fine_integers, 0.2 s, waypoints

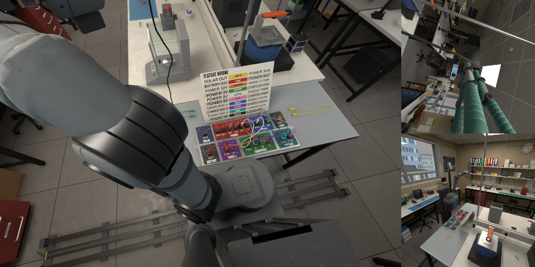R 378 140 1629, 55 -84 -7, 75 45 49, 15. Base. Camera 4 158 1708, 46 -8 -89, -17 -98 0
37781,13974,162891,11345,12060,-3625,1515,0,0,0

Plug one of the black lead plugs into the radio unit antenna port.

37664,13916,162955,11327,12110,-3555,1013,137,-1766,1
